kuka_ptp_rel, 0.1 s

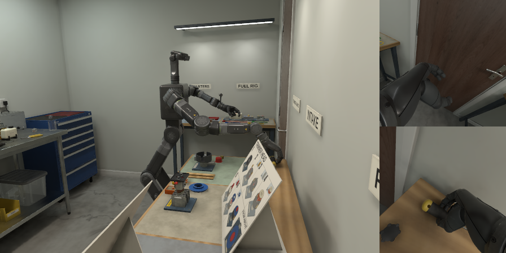R joints 51 40 -39 54 49 -53 8, 632 -426 905, 0 2 -100, 99 -10 0, 26, tips 13 26 124, 22 67 125, 5 67 125, -13 65 122, -27 64 109. L joints 87 86 -110 130 11 -28 142, 442 260 1063, 41 -71 -57, -87 -50 0, 55, tips 15 -12 125, 24 -82 126, 7 -82 125, -10 -41 66, -21 -39 59. Torso joints 384. Base. Camera 352 -1919 1420, -13 97 -20, 99 13 -3

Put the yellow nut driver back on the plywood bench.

R: PTP_REL {A1 -0.06, A2 -0.18, A3 -0.03, A4 -0.19, A5 -0.10, A6 0.19, A7 0.02}
R: GRIP(10.7)
L: GRIP(54.7)
